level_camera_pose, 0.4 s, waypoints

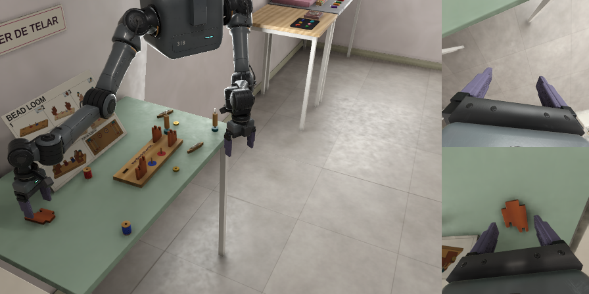R -577 899 960, 0 100 0, -31 0 -95, 76. L 83 869 1255, 0 100 0, 83 0 56, 94. Base. Camera 952, 1 57 82, 100 -1 0
R356725490500600500469500405076 L521717564500600500583500556094 B500500500

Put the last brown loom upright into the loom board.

R356734490501600500469500405076
